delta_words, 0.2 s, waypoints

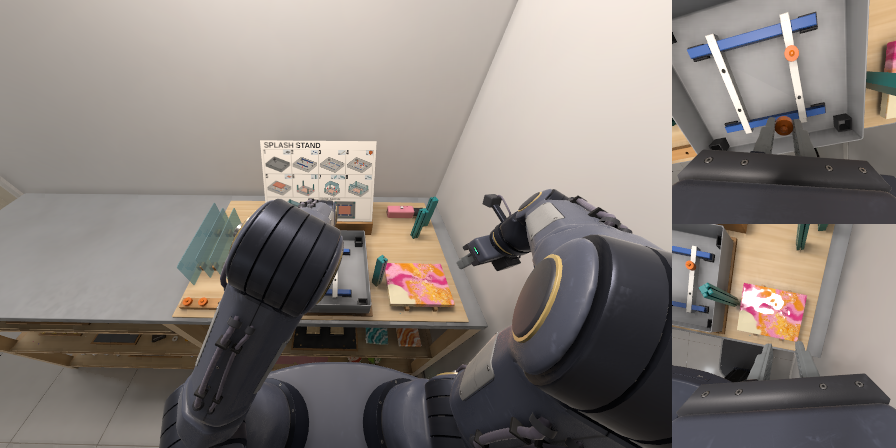R 331 470 309, -6 97 25, 97 0 26, 32. L -38 597 378, -1 100 0, 95 0 -32, 24. Base. Head 0 47. Camera 730, 0 73 68, 100 0 0

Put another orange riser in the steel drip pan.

R right 0 L right 32 down 22 away 8 cw 2 close 24 B500500500
